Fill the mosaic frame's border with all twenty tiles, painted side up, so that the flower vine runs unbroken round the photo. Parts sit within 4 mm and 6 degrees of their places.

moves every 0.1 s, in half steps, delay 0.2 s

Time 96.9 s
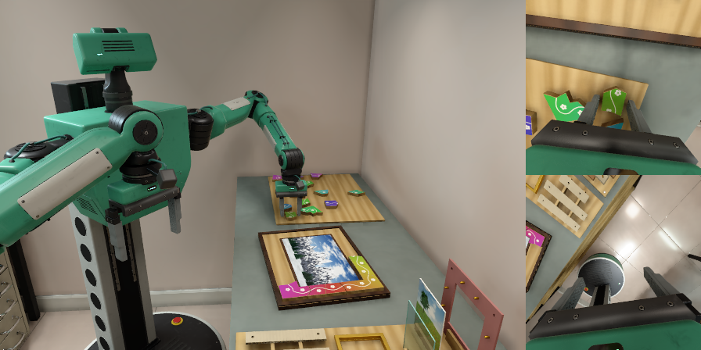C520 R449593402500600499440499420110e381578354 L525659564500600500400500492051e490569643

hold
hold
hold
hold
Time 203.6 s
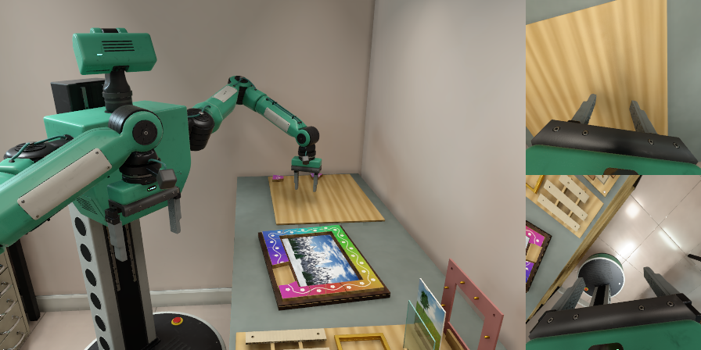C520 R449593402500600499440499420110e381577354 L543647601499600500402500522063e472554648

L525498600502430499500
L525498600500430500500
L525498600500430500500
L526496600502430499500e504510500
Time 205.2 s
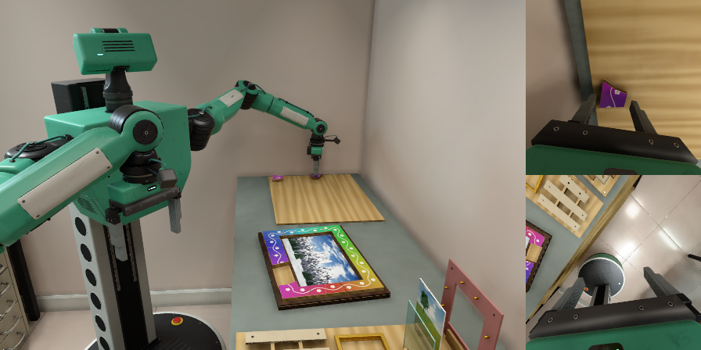C520 R449593402500600499440499420110e381578354 L562654666499600500482500402063e480559646

hold
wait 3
L497498497
hold
hold
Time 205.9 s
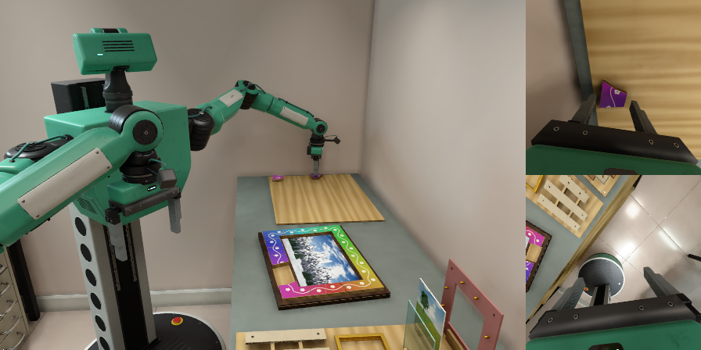C520 R449593402500600499440499420110e381578354 L562654666499600500481500402063e479559646

L498496501
L498498501
L497508499
L496520500
L496524500
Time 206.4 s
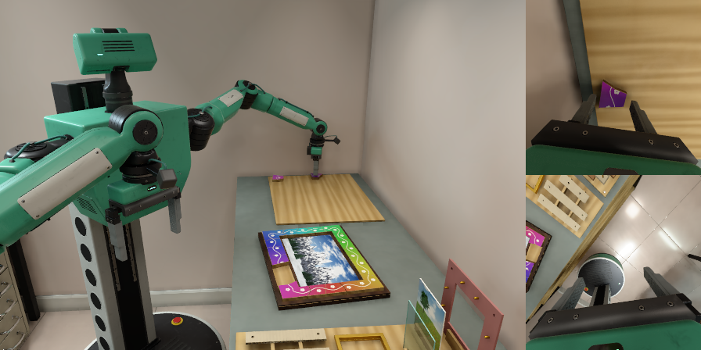C520 R449593402500600499440499420110e381578354 L561655665499600500481500402063e480559646

L496520500
L497510499
hold
hold
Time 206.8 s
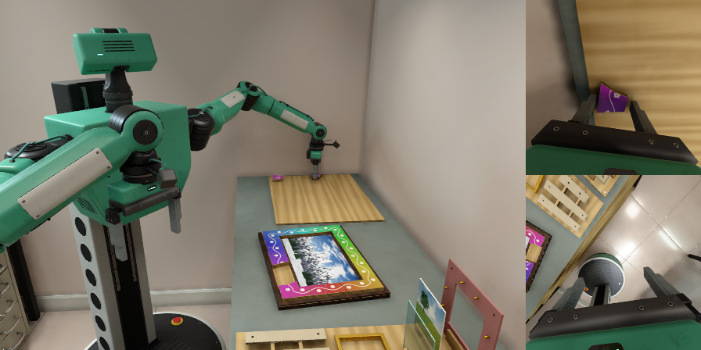C520 R449593402500600499440499420110e381578354 L561659665499600500481500402063e481560646

L498498501499502498477
hold
L498498501500500500500
hold
L497496499
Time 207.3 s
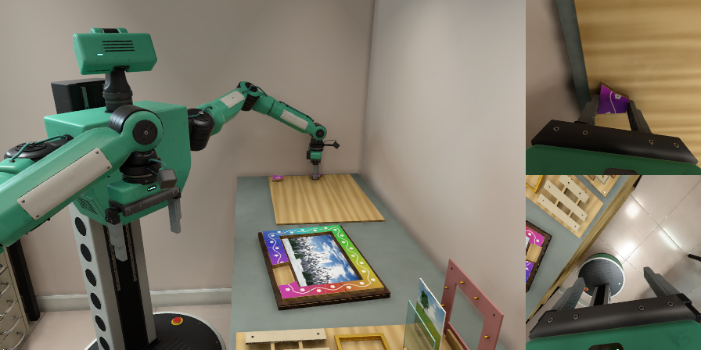C520 R449593402500600499440499420110e381578354 L561659665500600500480500402050e481560646

hold
hold
hold
L497482499
L497468497
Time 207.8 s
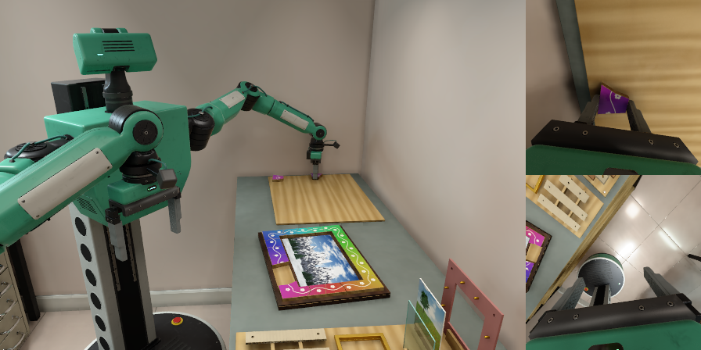C520 R449593402500600499440499420110e381578354 L561659665500600500481500402050e481560646

L495458487500502500500
L490458470500506500500
L484464442500510500500
L477472414500516500500
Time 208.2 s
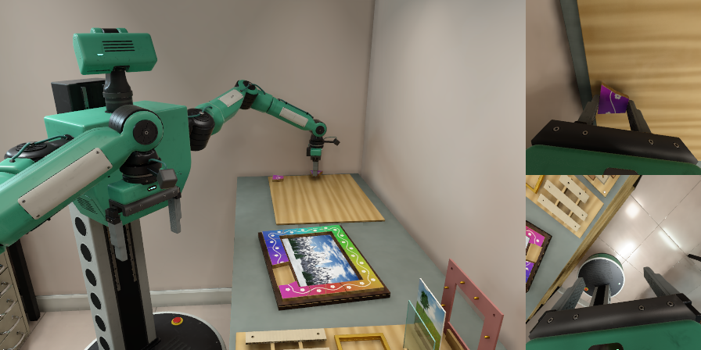C520 R449593402500600499440499420110e381578354 L561653664500600500480500402050e477557647

L472482390500520500500
L467488375498524501500e476482504
L467494369498524501500e484488502
L467496369498524501500e496492500
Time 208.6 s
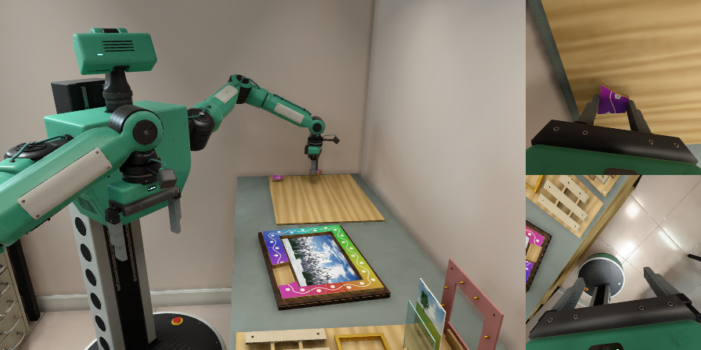C520 R449593402500600499440499420110e381578354 L556649645500600501468501405050e472552648

L467498369498524501500e506496498
L467498369498524501500e514502496
L466498367498524501500e522508495
L465498369500524500500e530514494
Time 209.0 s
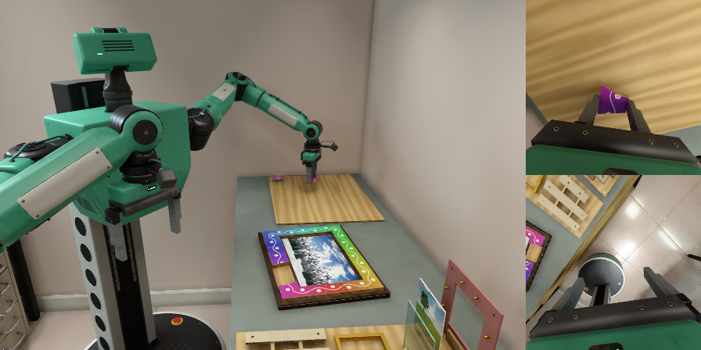C520 R449593402500600499440499420110e381578354 L549648618500600500452500412050e472551647

L467498369500524500500
L467498369498526501500
L465500369498526501500
L465498369498524501500
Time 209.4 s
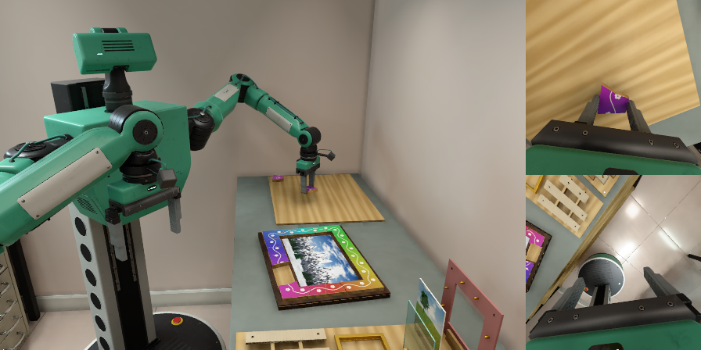C520 R449593402500600499440499420110e381578354 L542648591500600501438500422050e480554645

L467498369498524501500
L467498369500524500500
L467500369500524500500
L465498369500524500500
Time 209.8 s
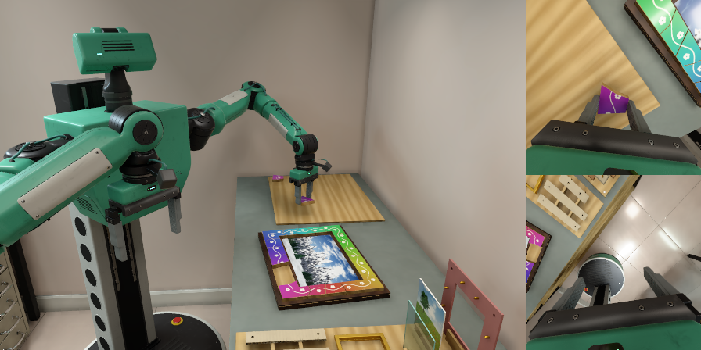C520 R449593402500600499440499420110e381578354 L536648564500600500425500434050e495564640

L465498369498524501500
L465498369497524499500e593582411
L467500369499524498500
L467498369500524500500
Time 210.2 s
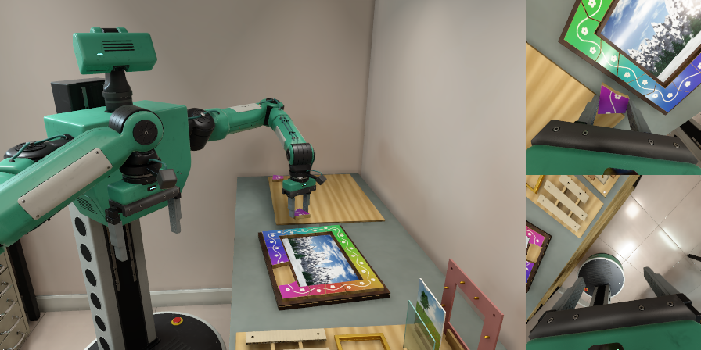C520 R449593402500600499440499420110e381578354 L528648537499600500414500448050e514582625

L465498369500524500500
L465500369498524501500
L465502369498526501500e556552355
L466506373500524500500e546542355
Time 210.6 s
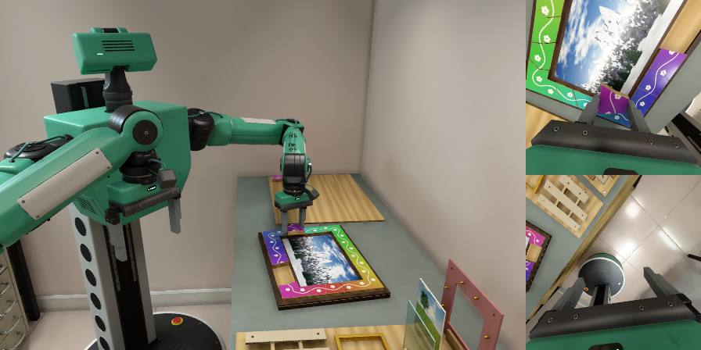C520 R449593402500600499440499420110e381577354 L522648509500600500407500464050e530597599

L468508383499522498500e531534368
L473512399497518499500
L481516430498514501500
L489518457500508500500
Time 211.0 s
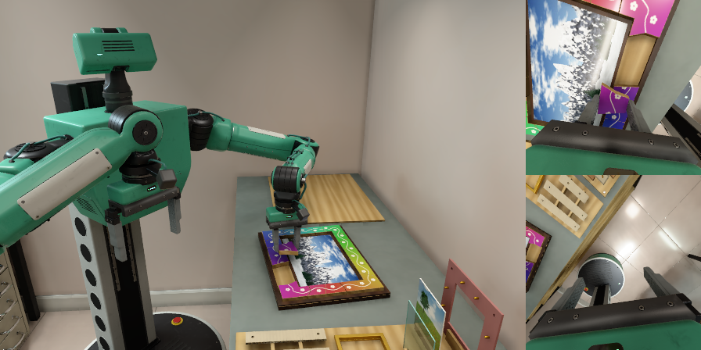C520 R449593402500600499440499420110e381577354 L515650484500600500402500480050e537604571

L495512483
L496504495
hold
L499498503
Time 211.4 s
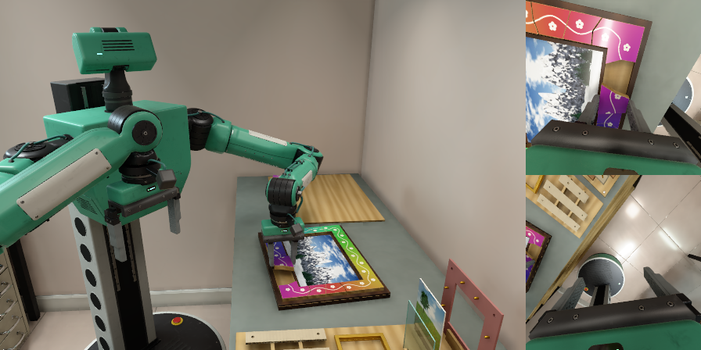C520 R449593402500600499440499420110e381577354 L513653476500600500401500485050e537607565

hold
hold
L499498503
L500498504
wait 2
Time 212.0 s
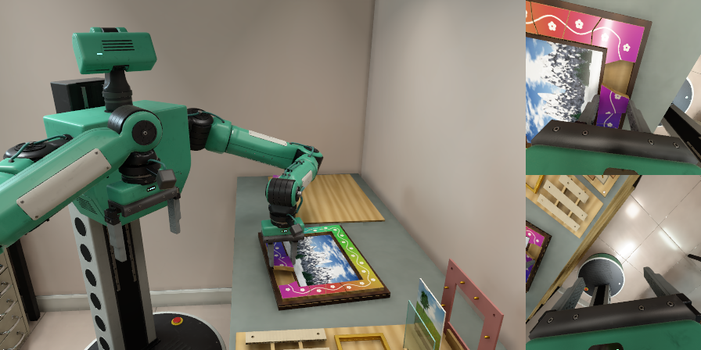C520 R449593402500600499440499420110e381577354 L513653476500600500401500485050e537607565

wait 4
L498508501500502500500
L498516501
L499518503
L501516502
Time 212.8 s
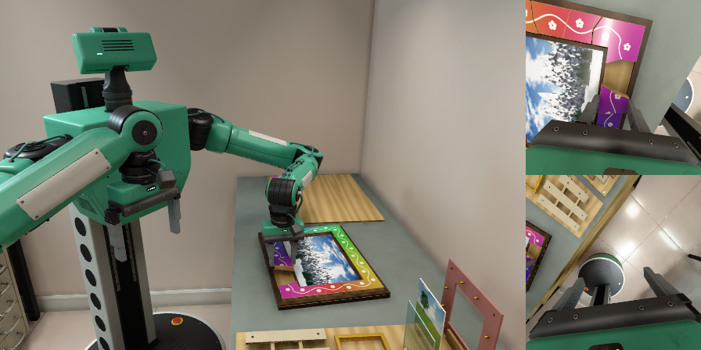C520 R449593402500600499440499420110e381577354 L513654476500600500401500486050e537607565

L500516504
L498514505
L497508503
hold
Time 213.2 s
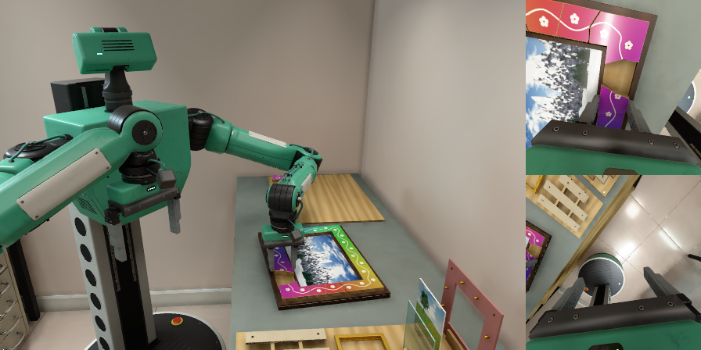C520 R449593402500600499440499420110e381577354 L513658476500600500401500486050e536609566

hold
hold
hold
L499502503498500501513
hold
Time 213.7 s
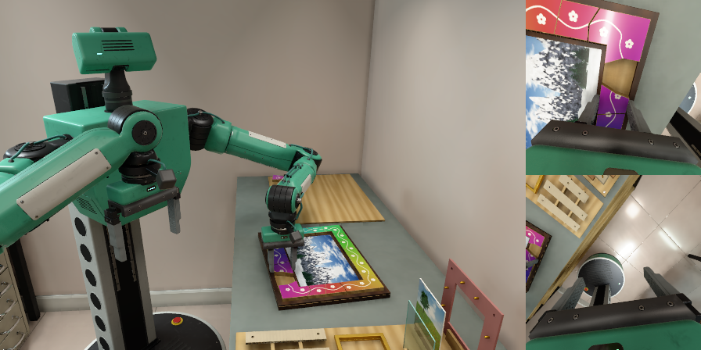C520 R449593402500600499440499420110e381577354 L513658476500600500401500486050e536609566

L498502501
hold
L498492501
L498478501
L499464509500498500500
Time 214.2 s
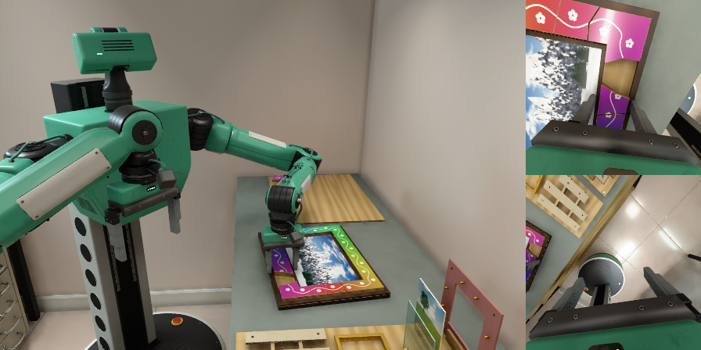C520 R449593402500600499440499420110e381577354 L513658477500600500401500486063e536609567

L500456522500492500500
L500458546500480500500
L500466578500466500500
L501476606500454500500
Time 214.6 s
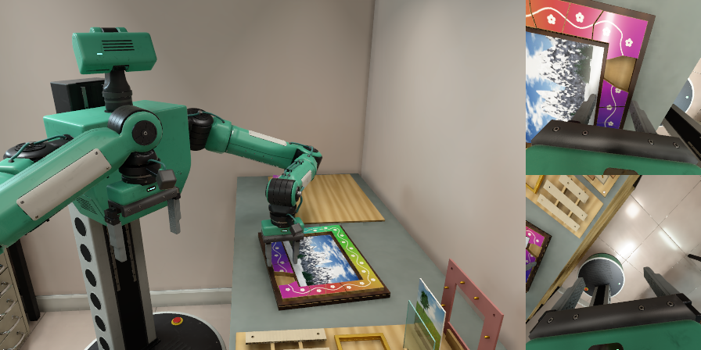C520 R449593402500600499440499420110e381577354 L513651479500600500402500482063e537605571

L502484625500444500500
L500492634500440500500
L501496638502438499500
L501498638503438501500
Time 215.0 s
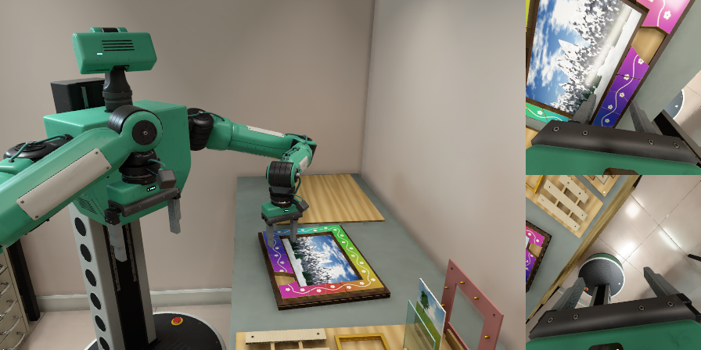C520 R449593402500600499440499420110e381577354 L514647502500600499414500449063e530599597

L501498636501438502500
L501498636500438500500
L501498638502438499500
L501498638502438499500e378384597
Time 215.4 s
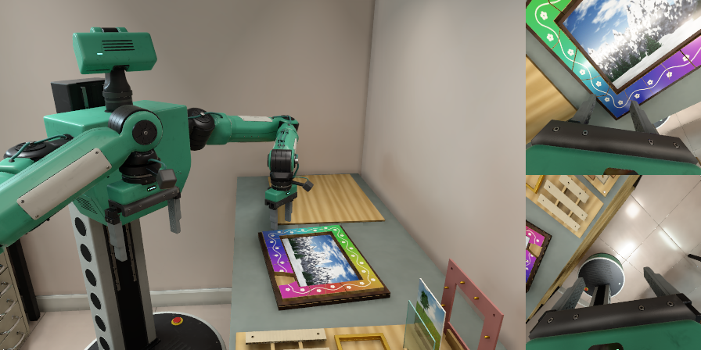C520 R449593402500600499440499420110e381577354 L514647530500600499444499417063e513581626

L499496637500440500500
L501496636500440500500
L500496639500438500500
L501498638502438499500
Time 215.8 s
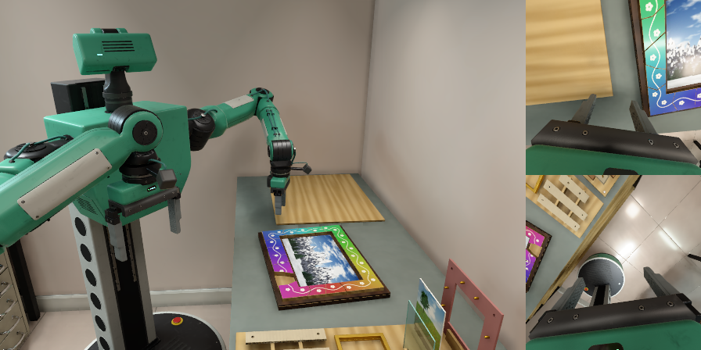C520 R449593402500600499440499420110e381578354 L515647558500600499485499401063e486556643

L501498638502438499500e391432513
L501498636500438500500e401450507
L501498636500438500500e412458502
L499498637502440499500e426468499
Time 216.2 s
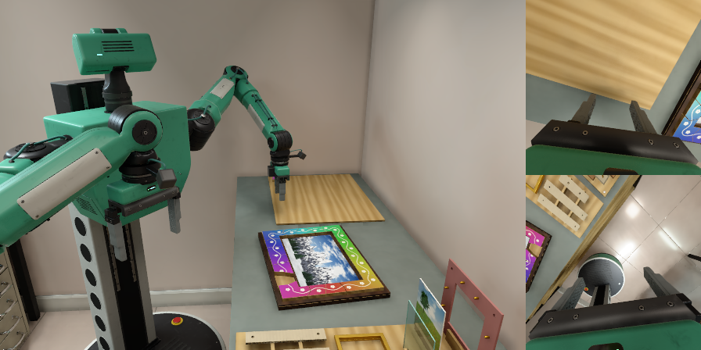C520 R449593402500600499440499420110e381578354 L516647587500600500530500405063e462541647

L499498637502440499500e436480498
L501498636500438500500e447486498
L501498636500438500500e460492497
L501500636502438499500e471498499
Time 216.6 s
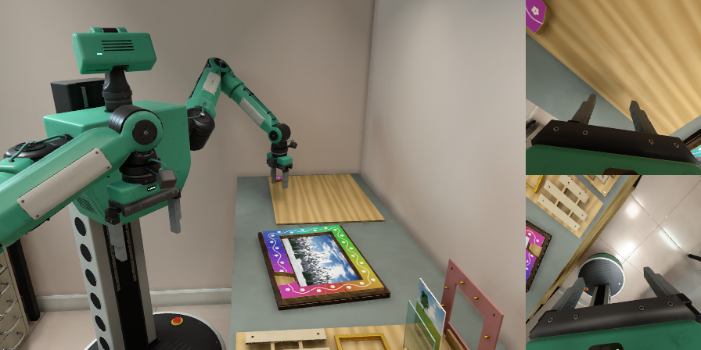C520 R449593402500600499440499420110e381578354 L516647615500600500568500427063e447535647

L499504637503440501500e482508503
L500510630503442501500
L501516617502448499500
L501522591502460499500
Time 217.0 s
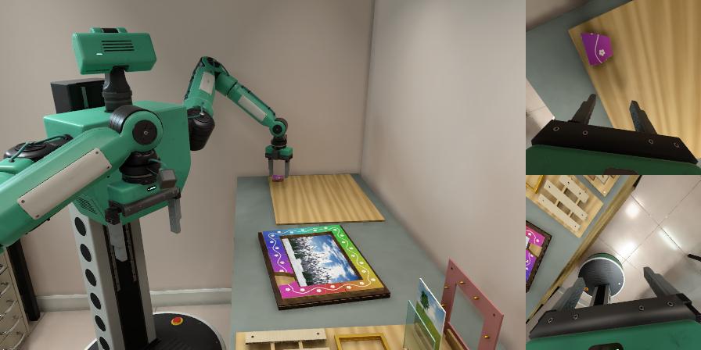C520 R449593402500600499440499420110e381578354 L517648644499600500593500463063e443537647

L499528559500474500500
L498524531500484500500
hold
hold
